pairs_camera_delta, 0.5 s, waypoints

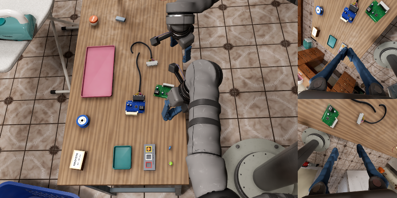R 120 -186 1027, 11 26 96, -54 -79 28, 66. L 63 55 914, -33 46 82, 90 -11 43, 0. Camera 1027, -10 -41 -91

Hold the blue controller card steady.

R: position x=-43 y=-4 z=+38 rotation rx=+8.8 ry=+11.2 rz=+48.0 | L: position x=-49 y=-26 z=+49 rotation rx=+20.1 ry=-32.5 rz=-36.1
